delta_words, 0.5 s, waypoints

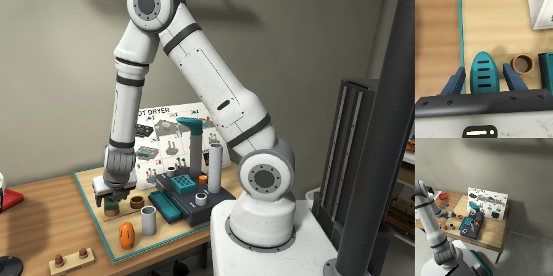R -277 500 778, -30 83 47, 84 -1 55, 68. Base. Camera 574, 1 35 94, 100 -3 0

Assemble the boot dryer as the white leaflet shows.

R right 1 close 34 B500500500
